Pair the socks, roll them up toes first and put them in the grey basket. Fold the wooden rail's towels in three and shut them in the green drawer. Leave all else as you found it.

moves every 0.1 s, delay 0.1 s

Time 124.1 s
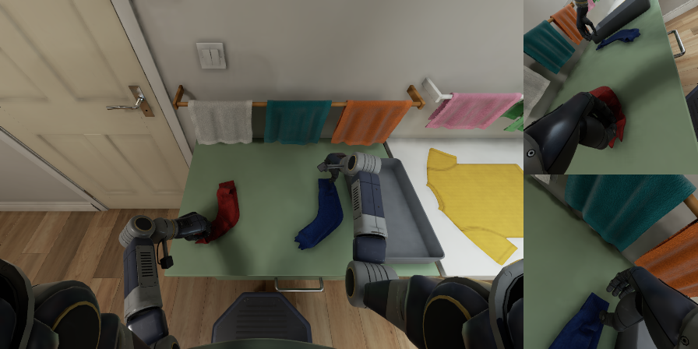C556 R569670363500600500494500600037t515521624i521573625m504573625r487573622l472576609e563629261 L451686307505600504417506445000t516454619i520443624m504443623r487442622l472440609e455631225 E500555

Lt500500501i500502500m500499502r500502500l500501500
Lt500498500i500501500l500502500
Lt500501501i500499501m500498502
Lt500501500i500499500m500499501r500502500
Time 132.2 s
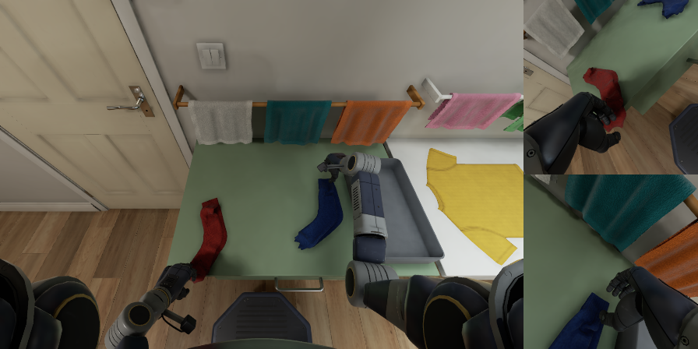C556 R569670364500600500494500600037t515521624i521573625m504573625r487573622l472576609e563629262 L448683268499600499479499402025t515473625i521433626m504433625r487433621l473432609e470602180 E500555

L499500495t500502500i500498500m500498500r500498500l500497500
L499500496501500500500t500509500i500492500m500492500r500492500l500491500
L499500497502500500500t500502500i500498500m500499500r500498500l500499500
L499500497t500508500i500492500m500492500r500492500l500492500
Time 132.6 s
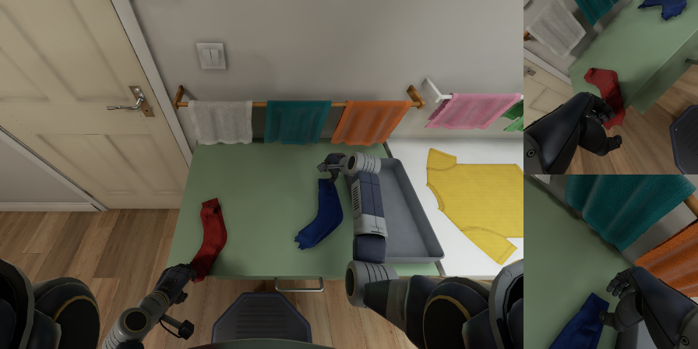C556 R569670364500600500494500600037t515521624i521573625m504573625r487573622l472576609e563629262 L448683267500600501479501402037t515479625i521427626m504427626r487426621l472424610e469600178 E500555

L500500497501500499500t500502500i500498500m500498500r500498500l500499500
L500499497502500499500t500508500i500492500m500492500r500492500l501493500
L500499498502500500500t500502500i500498500m500498500r500498500l500498499
L500500498504500499500t500507500i500493500m500493500r500493500l501495500
